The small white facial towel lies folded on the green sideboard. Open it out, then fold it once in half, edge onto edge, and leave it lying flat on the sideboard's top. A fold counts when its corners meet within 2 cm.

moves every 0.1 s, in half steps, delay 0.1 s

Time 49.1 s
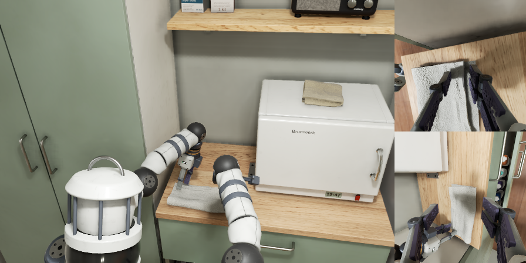C532 R519698476512581558483559421080e516664376 L476731523472596501536510593034e450684471

L497502493500500500482
L494504490
L498498491500500500481
L496502493
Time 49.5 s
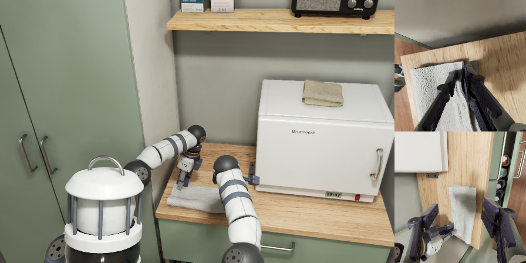C532 R519698476512581558483559421080e516664376 L475731521472596501536510593009e445677472

L496502491500500500495
L497502493
L499500496
L499504498
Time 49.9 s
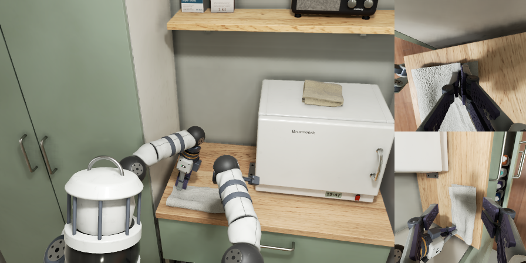C532 R519698475512581558483559421080e516664376 L475731520471596501536510593003e443674472

hold
L500504500500500498490
hold
L502504500498502500500
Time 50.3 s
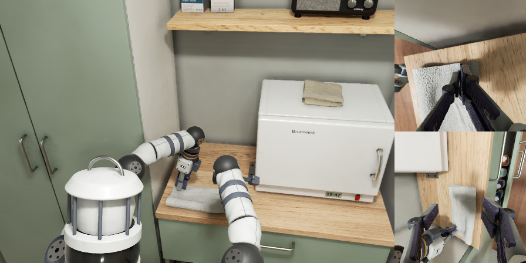C532 R519698475512581558483559421080e516664376 L474731520472596501536509593003e442673473

hold
hold
L501492502502500499500
L503482507504498499500
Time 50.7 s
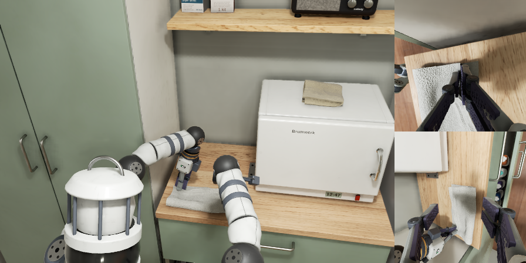C532 R519698475512581558483559421080e516664376 L475730520472596501537509593003e442673472

L505480514506498499500
L507484516507500497500
L506492518509500498500
L505500522511498498500
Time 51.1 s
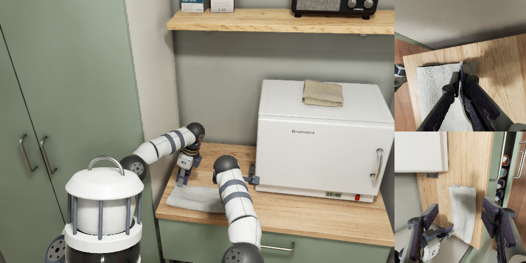C532 R519698476512581558483559421080e516664376 L476727523473596506536504593003e444674472

L507506522511498498500
L508508518509500498500
L504504511
hold
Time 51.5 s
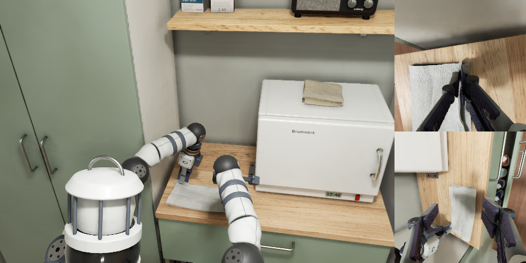C532 R519698476512581558483559421080e516664376 L477728527474596511535499593002e445675471

hold
hold
L501488494502500499500
L505474489504500499500
L506466485504500499500
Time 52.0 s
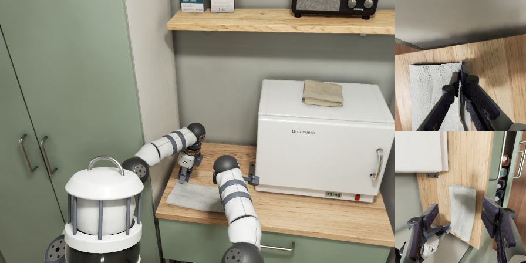C532 R519698476512581558483559421080e516664376 L477726526475596513536497593002e444672471

L506466485502500499500
L505466487502500499500
L505468489504500499500
L507476497507502497500
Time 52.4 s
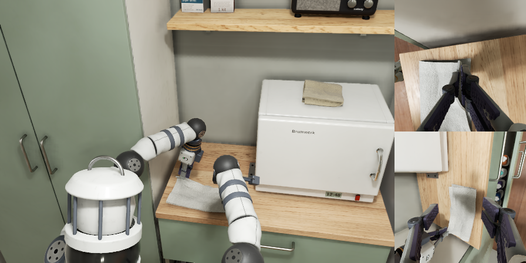C532 R519698476512581558483559421080e516664376 L478719523476596515536494593002e442666469

L508484510507502497500
L510492519507500497500
L508498518507500497500
L506500512
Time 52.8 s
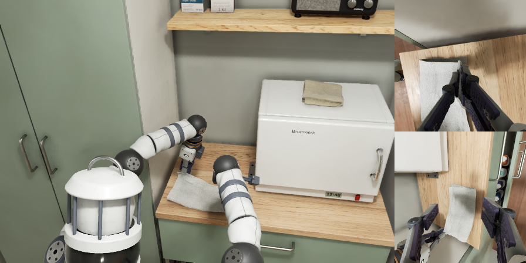C532 R519698476512581558483559421080e516664376 L480716525478595520536489593002e443666468

hold
hold
hold
L498508508502502499500
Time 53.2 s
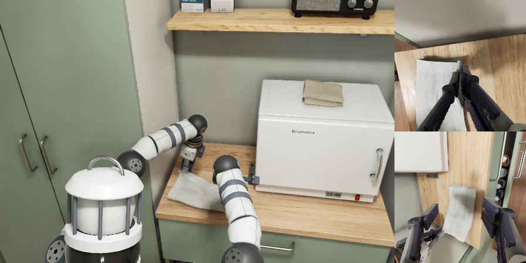C532 R519698476512581558483559421080e516664376 L481716526478595521536488592002e444667468

L498518516505502497500
L498522518505500497500
L498522516
L497524512502500499500
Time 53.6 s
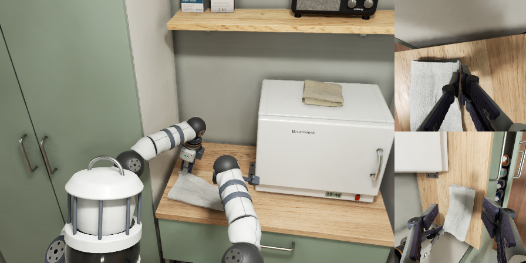C532 R519698476512581558483559421080e516664376 L480720530480595524536485592002e443668470

L498524508
L497526505
L497526503
L495526503
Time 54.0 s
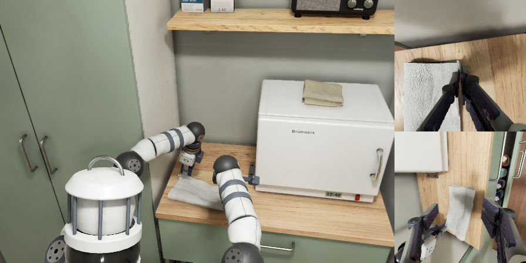C532 R519698476512581558483559421080e516664376 L480726531480595524536484592002e442669471

L495524503
L498514501
hold
hold
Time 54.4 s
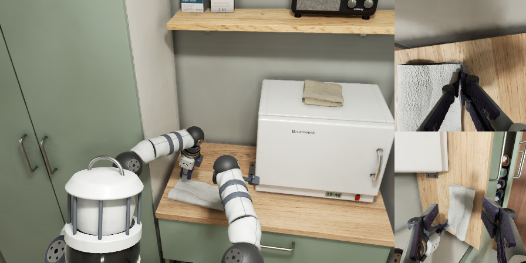C532 R519698476512581558483559421080e516664376 L479729531480595524536484592002e441670472

hold
L500504498
L499506496500500498518
hold
L500500500
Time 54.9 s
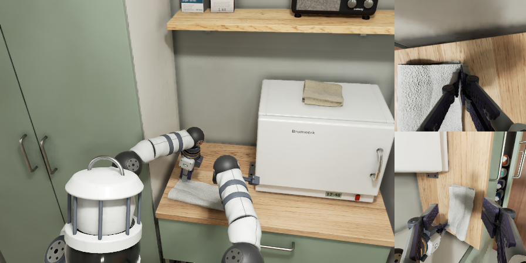C532 R519698476512581558483559421080e516664376 L479730531481595525536484592002e440669472

L501498502
hold
hold
L500498498
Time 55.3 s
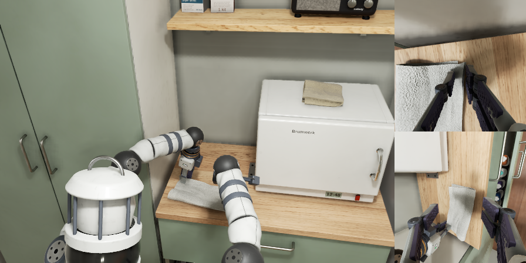C532 R519698476512581558483559421080e516664376 L479729531481595524536484592021e440669472

L503480497
L505462495500500500508
L511448486502502499500
L516446477505502495532
